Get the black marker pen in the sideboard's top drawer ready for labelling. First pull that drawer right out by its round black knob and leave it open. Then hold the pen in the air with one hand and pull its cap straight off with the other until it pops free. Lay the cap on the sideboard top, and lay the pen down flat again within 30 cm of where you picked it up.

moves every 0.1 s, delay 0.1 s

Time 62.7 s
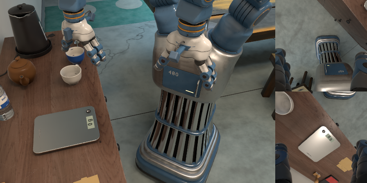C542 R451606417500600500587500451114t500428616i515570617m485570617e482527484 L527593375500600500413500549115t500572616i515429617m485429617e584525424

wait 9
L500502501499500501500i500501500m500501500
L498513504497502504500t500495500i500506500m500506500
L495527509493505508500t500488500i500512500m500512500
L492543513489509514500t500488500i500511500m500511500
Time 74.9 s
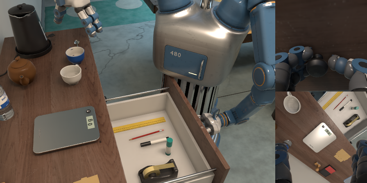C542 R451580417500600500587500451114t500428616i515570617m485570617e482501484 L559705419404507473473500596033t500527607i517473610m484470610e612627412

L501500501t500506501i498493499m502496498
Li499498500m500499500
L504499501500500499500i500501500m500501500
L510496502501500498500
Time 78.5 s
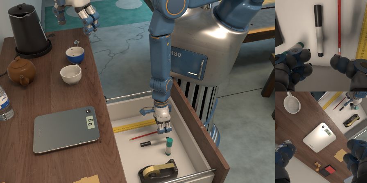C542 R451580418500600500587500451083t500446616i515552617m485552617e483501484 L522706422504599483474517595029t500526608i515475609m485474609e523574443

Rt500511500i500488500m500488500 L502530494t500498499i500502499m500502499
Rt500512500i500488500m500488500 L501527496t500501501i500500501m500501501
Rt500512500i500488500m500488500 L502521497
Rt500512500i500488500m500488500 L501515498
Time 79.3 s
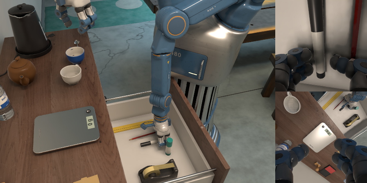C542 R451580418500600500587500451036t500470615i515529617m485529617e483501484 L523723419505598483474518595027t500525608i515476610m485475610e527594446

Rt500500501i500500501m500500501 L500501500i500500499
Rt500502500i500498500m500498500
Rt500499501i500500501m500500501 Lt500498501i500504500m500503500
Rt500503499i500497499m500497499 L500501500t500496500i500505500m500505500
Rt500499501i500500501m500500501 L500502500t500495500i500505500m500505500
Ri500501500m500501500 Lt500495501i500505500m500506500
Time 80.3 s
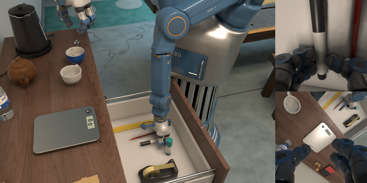C542 R451580418500600500587500451033t500471616i515527617m485527617e483501484 L522723419505598483474517595013t500518608i515483610m485483610e527595446

Lt500498498i500502498m500502497
L501501500m500502498
Li500503499m500503498
hold
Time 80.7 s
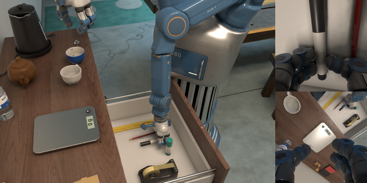C542 R451580418500600500587500451034t500471616i515527617m485527617e483501484 L523723419505598483474518595012t500518607i515483609m485483609e527595446

hold
R508509501497503498500 L500497500t500495497i500505497m500505497
R517520502494507495500 L500494501t500491494i500508495m500509495
R527530504490511492500 L499486503t500488491i500511493m500511493
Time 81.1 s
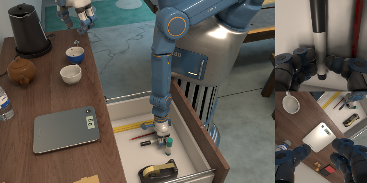C542 R454583418502600497585496448034t500471616i515527617m485527617e482501486 L523723419505598483473518595011t500517607i515483609m485483609e526594445

R534538505487514490500 L499478504
R538542506487516490500 L498467505
R538542506486516489500 L498459507t500490492
R538542505486516489500 L498455507501500500500
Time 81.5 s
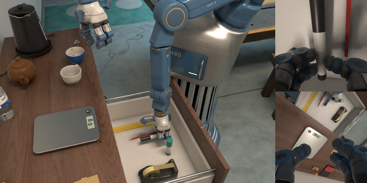C542 R466598419512597480573478435034t500471616i515527617m485527617e481500489 L522713420505598483473518595010t500516606i515484609m485484609e524584444

R538543505486516489500 L498455506503500501500
R538544505486516489500 L500454499508500502500
R538544506486515490500 L503455492514500503500
R537543505487515490500 L504460486520500505500
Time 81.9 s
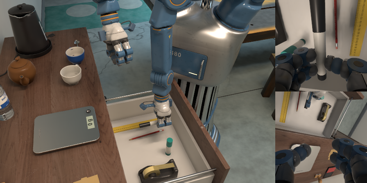C542 R485619422520586454547450427034t500471616i515527617m485527617e466512491 L522691422502600491473509596010t500516606i515484609m485484609e528557432

R536541502487515490500 L505465482523500506500
R532539496488513491500 L506467480523499506500
R527537491490510493500 L507467480523499506500
R520534484494506496500 L506467480524500507500
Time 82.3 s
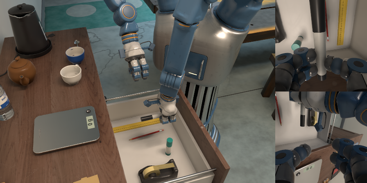C542 R498635422520576438526434429034t500471616i515527617m485527617e451536492 L523677415494598520473480594010t500516606i515484609m485484609e544548413

R514530479497503498500 L506469480523500507500
R509523480 L506475483519500505500
R505516485 L504482488514500503500
R502508493 L502490495508500502500
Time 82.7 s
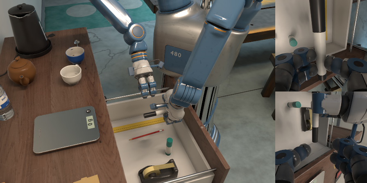C542 R505649414519571432519430432034t500471616i515527617m485527617e448557484 L526664407486586549477449583009t500516606i515484609m485484609e560547400

hold
hold
hold
R502504497t500503499i500498500m500498500
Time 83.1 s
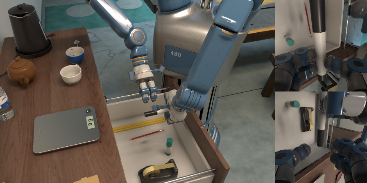C542 R505651412519571432520429432034t500471616i515527617m485527617e448560482 L527661406484582555478443579009t500516606i515484609m485484609e563548399

R503509493500500499500i500499500m500499500 L500500500
R504513488t500507498i500496499m500496499
R504515486500500499500t500501500i500499500m500499500
R504514488500500499500t500503499i500497499m500497499 Lt500491494i500511492m500511493
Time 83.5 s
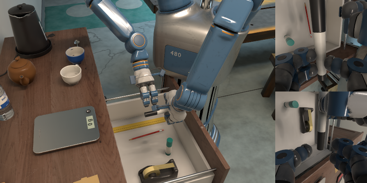C542 R507655408520571432519429432028t500475615i515526617m485526617e450565478 L526661406484582555478443579009t500516606i515484609m485484609e563548399

R504511490t500499501i500499501m500499501
R503508492t500501500i500499500m500499500
R501505495t500498501i500500501m500500501
R501503498
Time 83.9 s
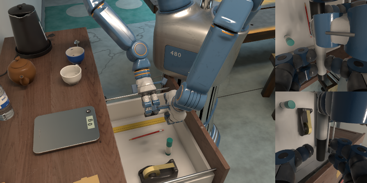C542 R508660404521571432518429432026t500475615i515524617m485524617e451569475 L526661406484582555478443579009t500516606i515484609m485484609e563548399

hold
hold
R500499500
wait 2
Rt500505500i500494500m500494500
hold
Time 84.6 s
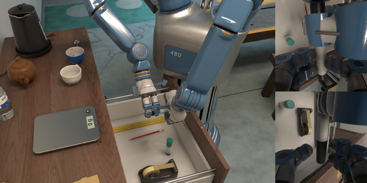C542 R508661403521571432518429432028t500474616i515524618m485524618e452569474 L526661406484582555478443579009t500516606i515484609m485484609e563548399

Rt500505500i500494500m500494500
Rt500505500i500493499m500493499
Rt500505500i500494499m500494499
Rt500505500i500493500m500495500
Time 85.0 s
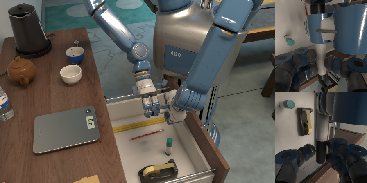C542 R508660403521571432518429432016t500480616i515518618m485518618e452569474 L526661406484582555478443579009t500516606i515484609m485484609e563548399

Rt500506496i500494497m500494497
Rt500513491i500489493m500489493
Rt500518487i500485489m500484489
Rm500486490
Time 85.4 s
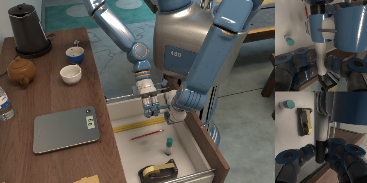C542 R508660403521571432518429432013t500481616i515516618m485516618e451569474 L526661406484582555478443579009t500516606i515484609m485484609e563548399

R499500500t500517489i500485491m500485491
R498500500
R495499499
R493499498
